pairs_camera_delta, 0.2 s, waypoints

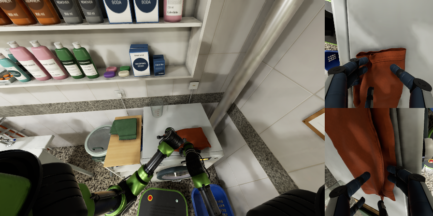R 143 280 781, -14 21 97, -8 97 -23, 37, tips 0 -28 145, 12 26 147, -12 26 146. L 52 239 781, 3 59 81, -12 -80 59, 49, tips 0 34 145, 12 -32 146, -12 -32 147. Base. Head 5 48. Camera 1674, 0 -67 -74

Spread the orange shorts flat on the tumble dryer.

R: position x=+0 y=+1 z=+2 rotation rx=+0.0 ry=-0.1 rz=+0.1 grip=+2 thumb thumb_x=+0 thumb_y=+0 thumb_z=+0 index index_x=+0 index_y=+5 index_z=+0 middle middle_x=+0 middle_y=+1 middle_z=+0 | L: position x=-3 y=-27 z=+19 rotation rx=-4.5 ry=+0.0 rz=+0.0 grip=-1 thumb thumb_x=+0 thumb_y=+0 thumb_z=+0 index index_x=+0 index_y=+0 index_z=+0 middle middle_x=+0 middle_y=+0 middle_z=+0 | base forward=+0 left=+0 turn_left=+0.0
